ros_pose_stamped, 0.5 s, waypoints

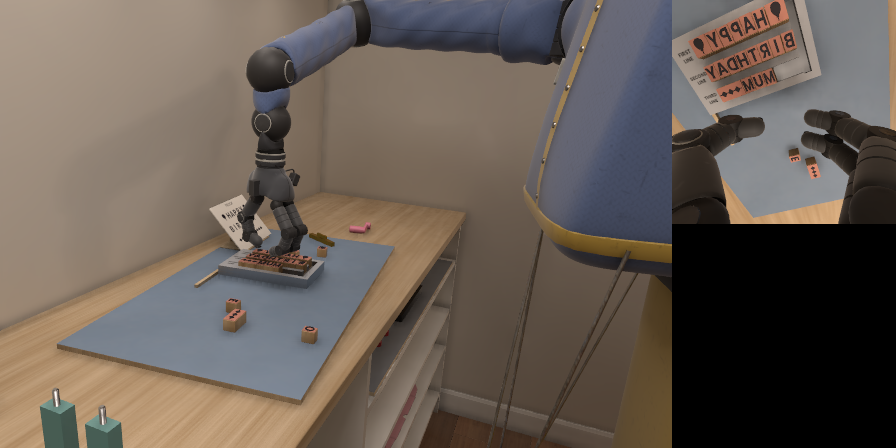R 664 -90 101, 1 0 -100, -89 46 0, 45, tips 0 -35 159, 15 33 160, -15 33 160. Base. Camera 328 868 455, 19 -94 -28, -98 -21 5
pose: {position: {x: 0.6643, y: -0.0902, z: 0.1013}, orientation: {x: -0.518, y: 0.855, z: 0.000, w: 0.005}}
gripper: {position: 0.0447}
thumb: {thumb_x: 0.0000, thumb_y: -0.0346, thumb_z: 0.1589}
index: {index_x: 0.0152, index_y: 0.0327, index_z: 0.1602}
middle: {middle_x: -0.0152, middle_y: 0.0326, middle_z: 0.1602}
base: {forward: 0.0000, left: 0.0000, turn_left: 0.000}

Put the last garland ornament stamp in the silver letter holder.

pose: {position: {x: 0.6658, y: 0.0209, z: 0.1031}, orientation: {x: -0.136, y: 0.991, z: 0.002, w: 0.002}}
gripper: {position: 0.0446}
thumb: {thumb_x: 0.0000, thumb_y: -0.0351, thumb_z: 0.1588}
index: {index_x: 0.0152, index_y: 0.0328, index_z: 0.1601}
middle: {middle_x: -0.0152, middle_y: 0.0328, middle_z: 0.1601}
